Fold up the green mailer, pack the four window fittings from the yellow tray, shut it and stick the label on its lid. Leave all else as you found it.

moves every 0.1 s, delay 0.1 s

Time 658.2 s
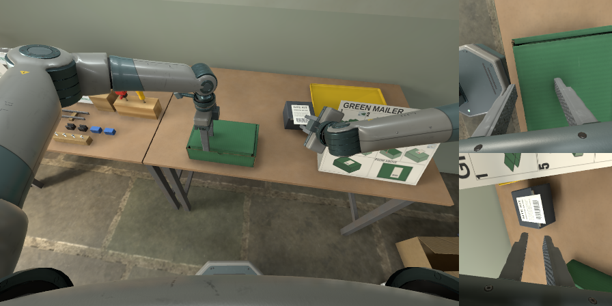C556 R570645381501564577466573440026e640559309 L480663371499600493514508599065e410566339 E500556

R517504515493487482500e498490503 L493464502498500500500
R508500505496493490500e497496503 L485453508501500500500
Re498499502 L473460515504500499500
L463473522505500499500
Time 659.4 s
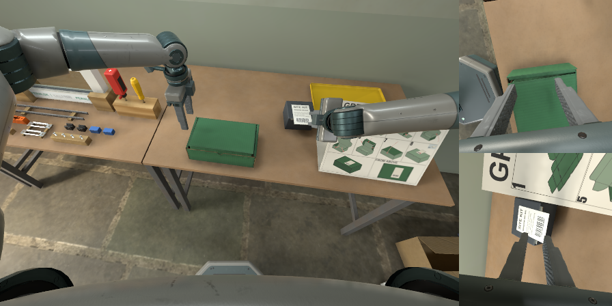C557 R577647386504571570496571429026e640555307 L462646382500600500514500599066e396555333 E500556

L534515489
L549522484500501500500e536516513
L551524484e539514513
L547523485
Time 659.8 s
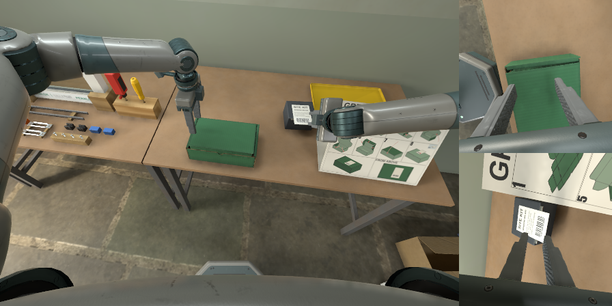C557 R577647386504571570496571429026e640555307 L471650379500600500514500599066e402558335 E500556

L539523487
L528522491
L518520494
L510520497
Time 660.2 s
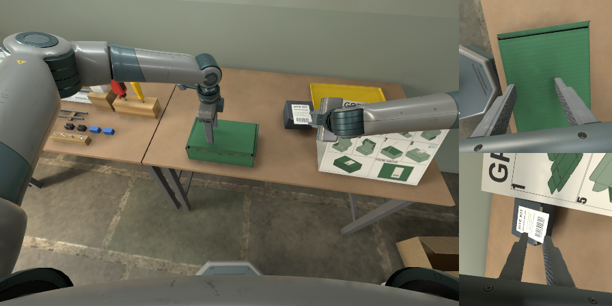C557 R577647386504571570496571429026e640555307 L485658375499600500514500599066e413562339 E500556

L506519498
L503513498
L503512498501500499500
hold
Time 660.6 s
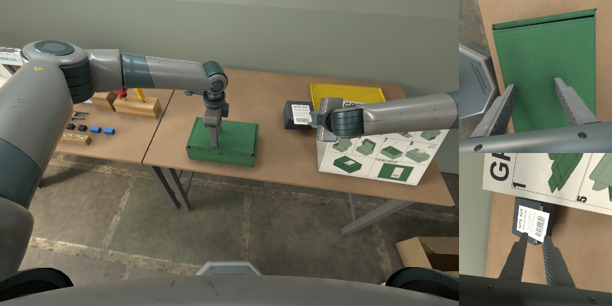C556 R577646386504571571496571429026e640555308 L488662375499600499515501599066e417566340 E500556

hold
hold
hold
R490501494499509506474 L500493498504496498460
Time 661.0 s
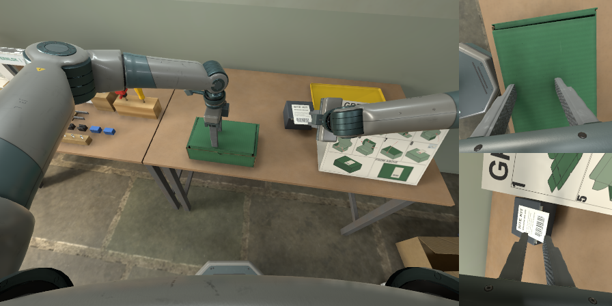C556 R577647386504571571496571429026e640555308 L488662375499600498515502599066e418566340 E500556

R480503489498517512500 L496478498505491496460
R471504484497524517500 L489474498506482494460e469484494
R469502482497526517500 L481478497506475493464
R467501481497526517500e477517520 L477488495506470492500
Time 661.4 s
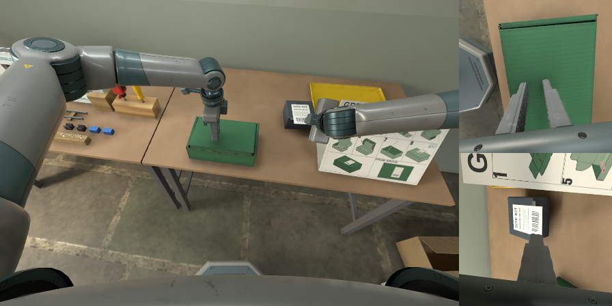C557 R572648383507573568477568430000e637558310 L487657374502600501506499600026e412563338 E500556

R468503481497526517500e477517519 L476495496506469492500
R469504483497526518500e478517517 L477497497506468491500
R469505483497526518500e477519516 L477498497506469492500
R469504483496526518500e477519515 L477498497506468492500
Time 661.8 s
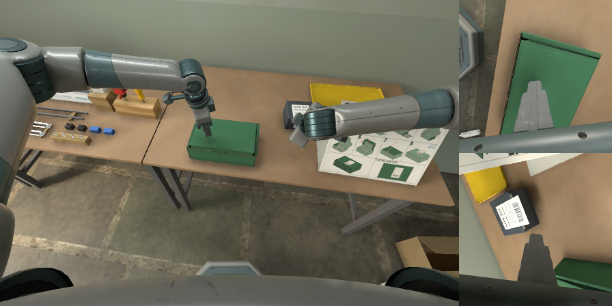C557 R562649377512577562443557440000e630565316 L480655373509599511470492595000e399562334 E500556

R469504482496525517500e477521513 L476498497506469492500
R468503482497525517500e478520512 L476498497506468492500
R468504481497525517500 L476498497506469492500
R468504482497526518500 L476499497506469492500
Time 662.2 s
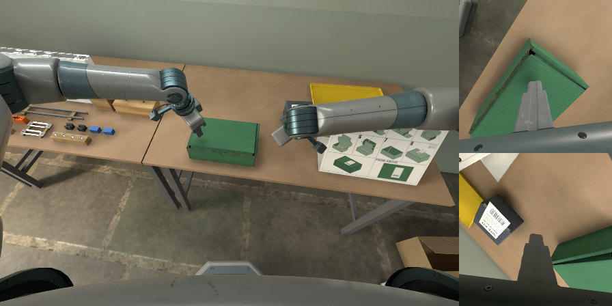C557 R551651371513583555417540460000e622571321 L471654373512597522436491576000e387564328 E500556

R468504482496526518500 L475498497506469492500
R468504483496526518500 L475499497506468492500
R468505483497525518500 L475499497506469492500
R469509484497524517500e480524503 L478505497505471492500
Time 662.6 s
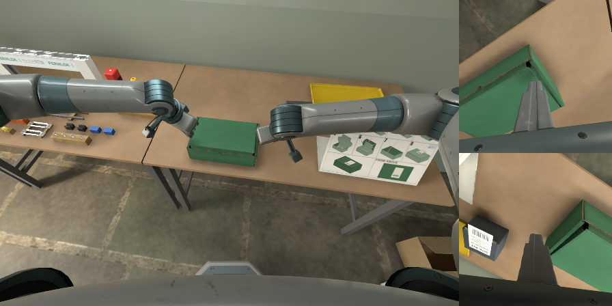C557 R540652366511587548403519487000e616579323 L463654372511594533412494547000e379569321 E500556

R471516485498521515500 L482512497505474493500
R477524490498515510500 L491522497503482496500e499520494
R484530495 L500528497502491498500e507520499
R487523500 L508522498
